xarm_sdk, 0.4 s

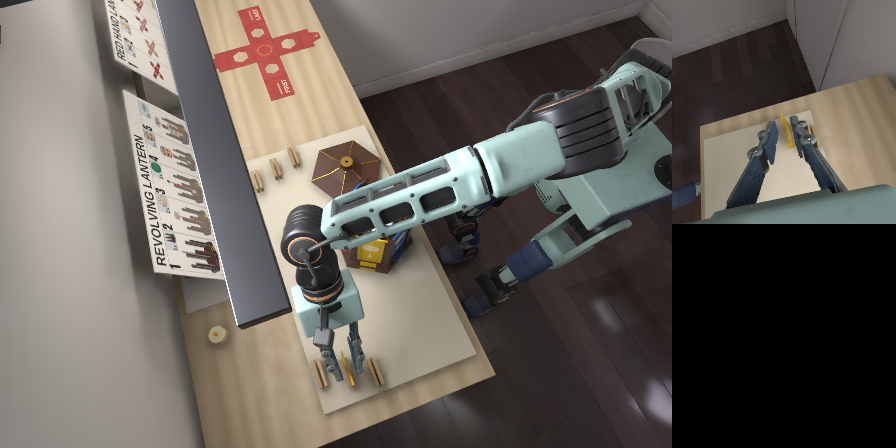R 671 243 158, 0 55 -84, 100 -2 -1, 25. Base. Camera 692 307 893, -12 -40 -91, -94 34 -3
arm.set_servo_cartesian([670.6, 243.2, 157.5, -179.5, -33.2, 88.5])
arm.set_gripper_position(151)
base.move(0.0, 0.0, 0.0)

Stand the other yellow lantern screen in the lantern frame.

arm.set_servo_cartesian([670.0, 245.1, 144.5, -179.5, -33.1, 88.9])
base.move(0.1, 0.0, 0.0)
